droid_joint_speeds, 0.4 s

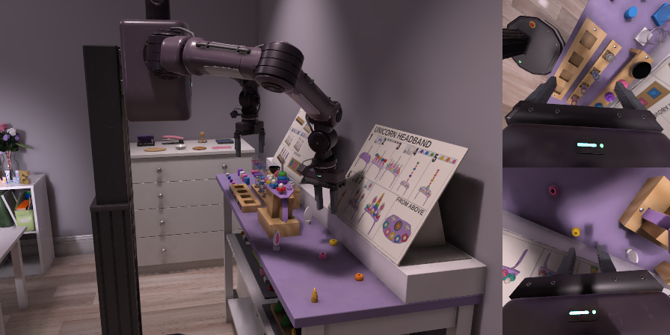R joints 84 43 -111 92 -57 -7 105, 511 -200 109, 12 8 -99, -54 84 0, 40. L joints 106 69 -125 119 -70 -4 78, 383 305 183, 0 0 -100, 87 50 0, 110. Torso joints 843. Base. Camera 57 -1337 514, 19 95 -23, 98 -20 -1

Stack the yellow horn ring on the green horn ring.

[-0.31, -0.06, 0.09, -0.30, 0.16, -0.20, 0.57, 0.64, 0.00, 0.00, 0.00, 0.00, 0.00, 0.00, 0.00, 0.00, 0.000, 0.000, 0.000, 0.000]
